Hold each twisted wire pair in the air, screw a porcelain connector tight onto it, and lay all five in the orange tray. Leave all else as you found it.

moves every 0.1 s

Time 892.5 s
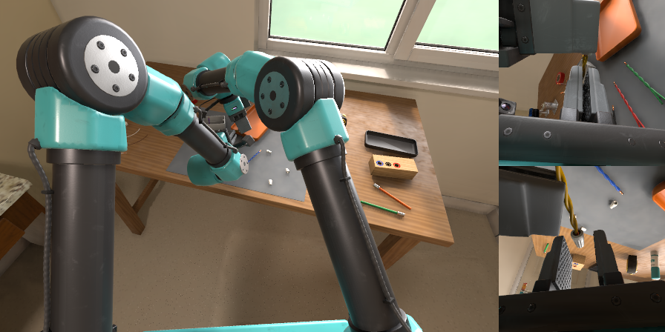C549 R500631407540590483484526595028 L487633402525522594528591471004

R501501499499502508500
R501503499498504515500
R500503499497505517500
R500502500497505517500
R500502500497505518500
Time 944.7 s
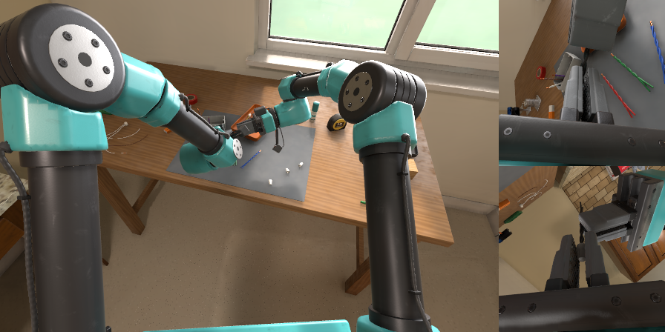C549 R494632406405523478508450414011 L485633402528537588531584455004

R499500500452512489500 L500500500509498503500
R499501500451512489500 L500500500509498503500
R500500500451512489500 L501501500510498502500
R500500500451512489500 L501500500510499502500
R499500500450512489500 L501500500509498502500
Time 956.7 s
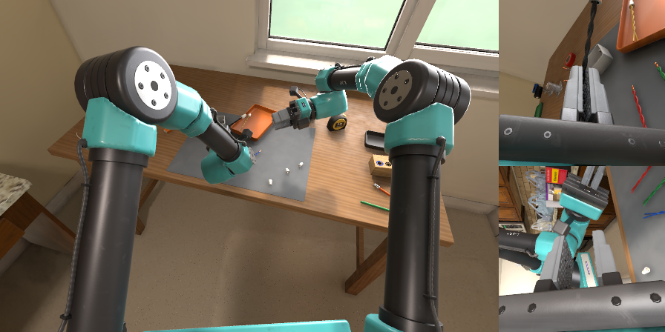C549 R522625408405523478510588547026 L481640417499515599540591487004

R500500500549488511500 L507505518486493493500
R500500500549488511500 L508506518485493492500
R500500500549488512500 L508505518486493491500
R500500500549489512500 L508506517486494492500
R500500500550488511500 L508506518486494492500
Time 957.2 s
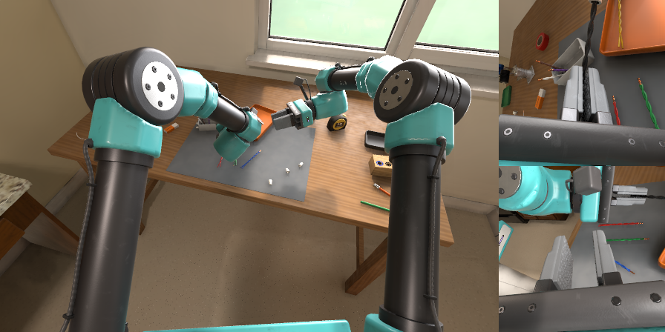C549 R522625408405523479481511597026 L485644427490542590556577470004

R500500500548488511500 L509506517487494491500
R500500500548488511500 L509506517487494490500
R500500500550488512500 L509507517487494490500
R500499500550488512500 L508507517488495490500
R500500500549488511500 L508507517489495491500
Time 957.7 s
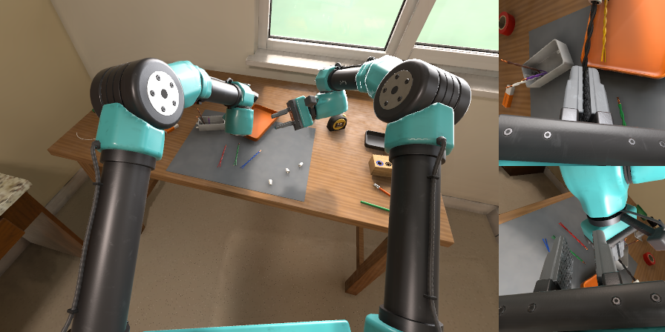C549 R523625408405523478469426559026 L490647437490563577572557462004

R500500500549488511500 L509507517489495491500
R500501500549488511500 L508509517488495490500
R500500500548488511500 L508510516488495490500
R500500500549488512500 L508511516488495490500
R500500500548488512500 L508512514488495490500
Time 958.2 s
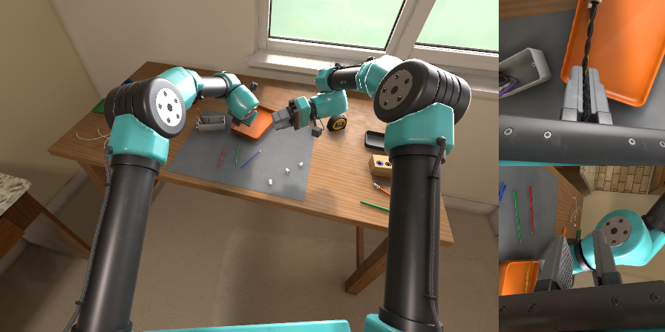C549 R522625408405523478485407467026 L496652446497580560585533460004

R500500500549488511500 L507515513488495490500
R500500500549489511500 L506515509488495489500
R500500500549489511500 L504515505487495489500
R500500500549488511500 L502510502491497493500
R500500500549488511500
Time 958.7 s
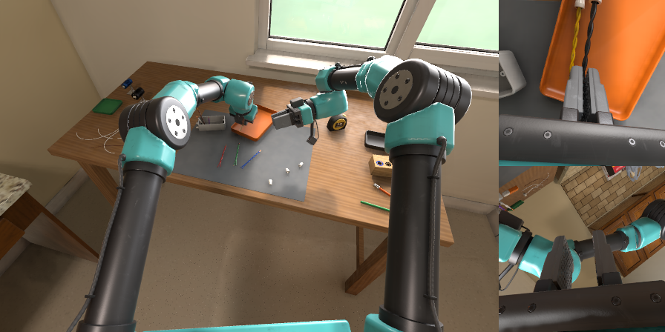C549 R522625408405523478515472405026 L499658450507590543592511462004

R500500500536491508500 L500501499499500499500
R500500500516496504500
R500500500
hold
hold
L500507500
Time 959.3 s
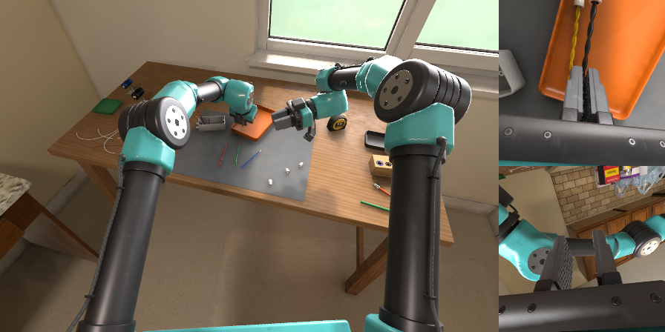C549 R523625408405523478521496402026 L499658450508590543592510462004

L500517500
L500519500
L500512500
L500507500
L500504500500500500511
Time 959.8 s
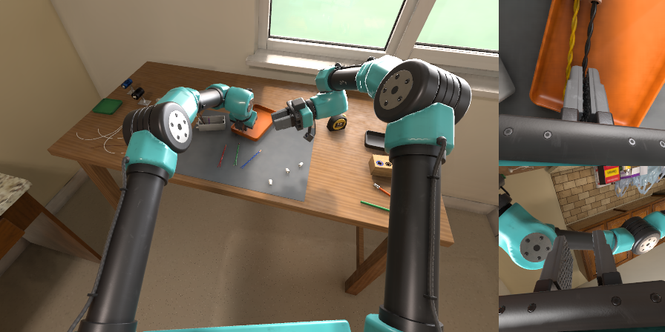C549 R523625408405523478521496402026 L499666450508590542592510462004

L501502500
L504501499
L504500498
hold
hold
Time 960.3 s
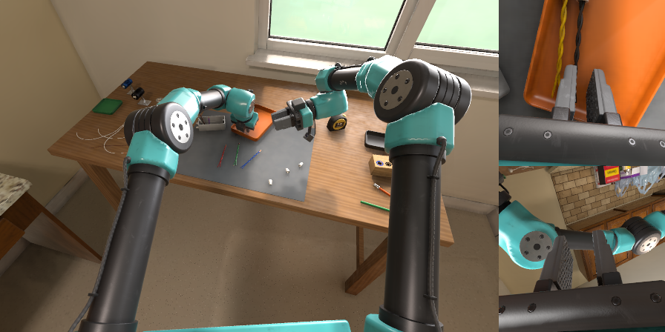C549 R523625408405523478521496402026 L500666449508590543592510462015

hold
hold
R503503497505495496500 L500488497
R505507493510490492500 L499476494500500500513
R504509489512488491500 L496473489500498499500
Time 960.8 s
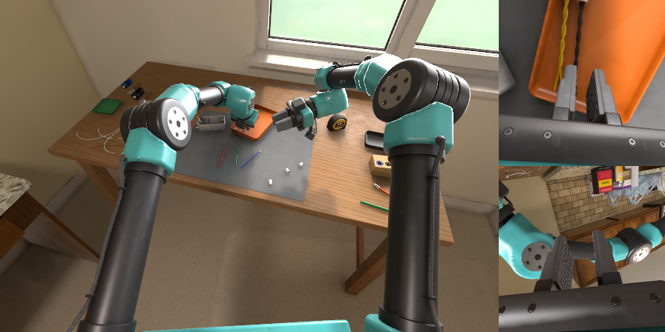C549 R524627407408530474528502404026 L500661448508590543592510462016

R502512487512488491500 L492478484498495498500
R500512486512488491500 L486482477498494498500
R499513486512488490500 L480486471498494498500
R499512486512488490500 L475491467497494498500
R499512486511488491500 L474497467497494498500
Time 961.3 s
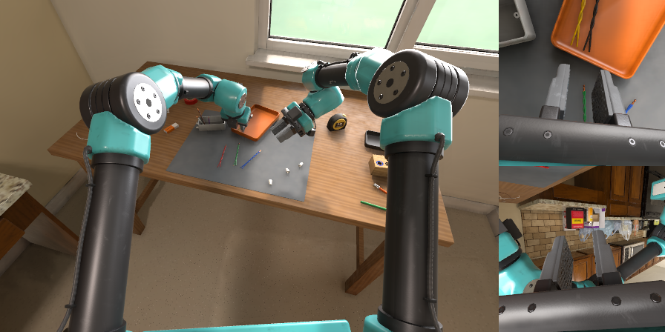C549 R524633399423552464551516415026 L491652434506591540596506472028

R499512487511488491500 L473502467497494498500
R498513487512488490500 L474507468497495498500
R498513488512488490500 L479513475498494497500
R499512488511489491500 L487516484498494497500
R499512488511488491500 L493511491
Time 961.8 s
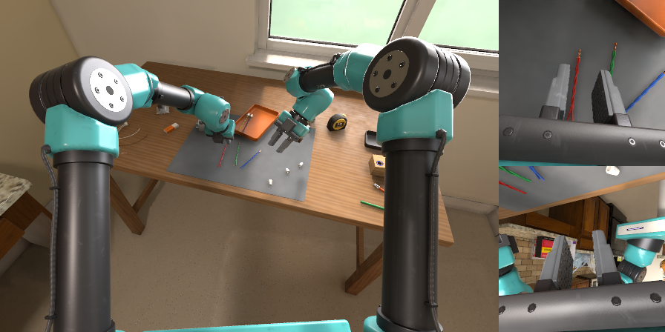C549 R523640392442572462571522433026 L479657419507592538598500483028

R498512489512488491500
R498513489512488491500
R499512489511488491500
R499512489511488491500
R498512490512488491500
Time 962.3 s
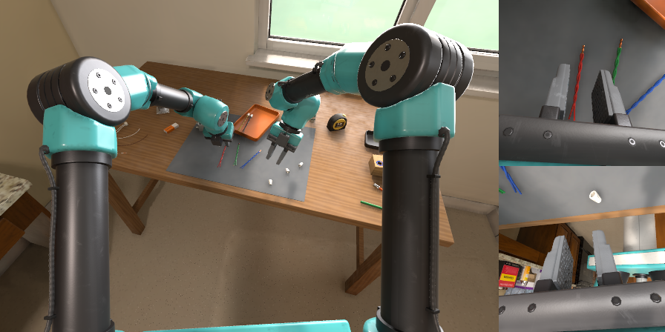C549 R522647386465588469588520457026 L478657419507593537599500483028

R498513490512488491500
R498513490511488491500
R499513491511488492500
R499513492511488492500
R499514492511488492500
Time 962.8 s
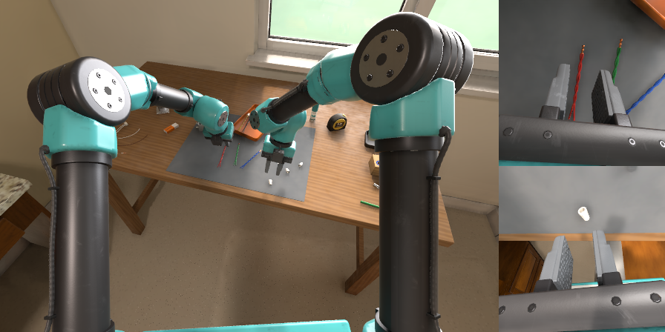C549 R522655381486598483598511483026 L478657419507593537599500483028

R499514494511488492500
R500512496511488492500
R500510499510488493500
R500506500507493496500
R500502500503498499500
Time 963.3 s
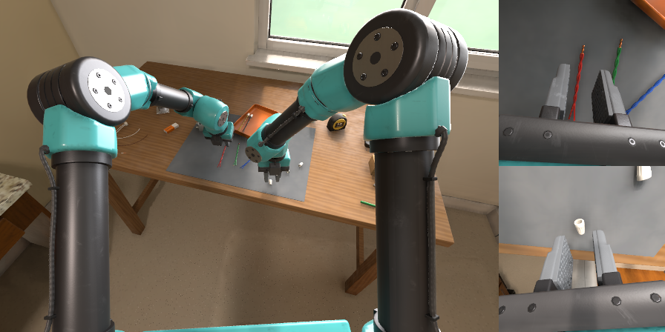C549 R521661379500600500600500504026 L478657419507593537599500483028

hold
R500500500
R500501499 L500502500500500500490
R500508495 L500511499
R500515491500501500500 L499520498
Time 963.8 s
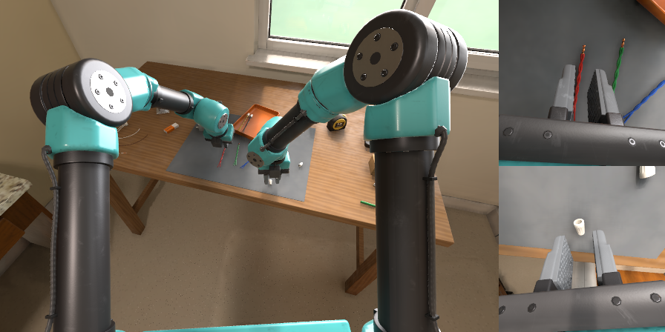C549 R521663378500600500600500504026 L478661418506593537599500483018

R500517493 L500521498
R500515497 L500517499
R500512499 L500512499500499500500
R499508500 L499508500
R500505500 L500505500
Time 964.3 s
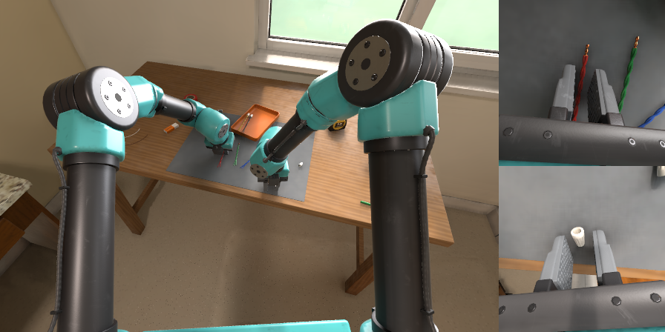C549 R521670376500600500600500503026 L478668418506593537599500484018

R500503500 L500503500
hold
R500502500500500500474 L500502501500500500482
hold
hold
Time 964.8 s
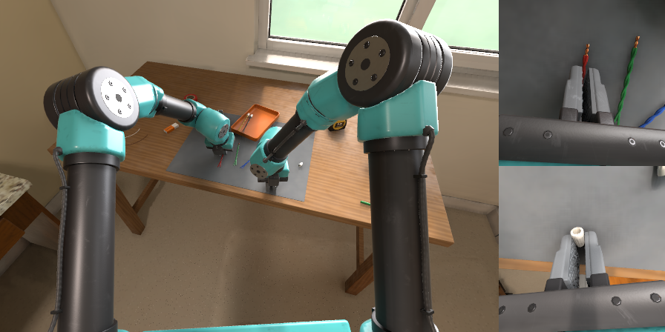C549 R521670376500600500600500503010 L478668418506593537599500484005

R500502500500500500500
hold
hold
R500487500 L499495501
R501472501500501499500 L499488500501501501500
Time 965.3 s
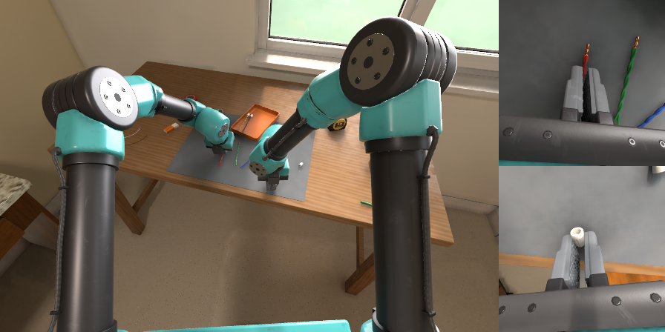C549 R521666376500600500600500503010 L478666418506593537599500484004

R506466504500506496500 L497484498505504505500
R512469509499511493500 L494485496509508509500
R513466518499514492500 L492483493511510510500
R510463526500515491500 L489481491511510510500
R506462531500514491500 L488481490511510510500
